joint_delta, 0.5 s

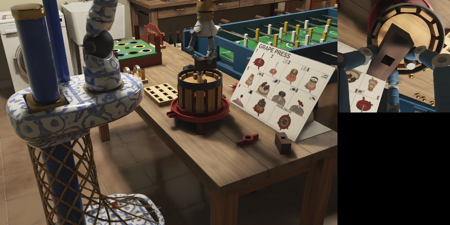R joints 52 15 32 111 -10 57 -103, 425 -161 278, -1 0 -100, 3 100 0, 40, tips 0 -33 146, 22 13 145, -22 12 145. Torso joints 581. Base. Camera -315 -1265 707, 41 79 -45, 88 -48 -4

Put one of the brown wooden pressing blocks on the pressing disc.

R489520492525481455520486t500508498i498496499m503495499 B500500500
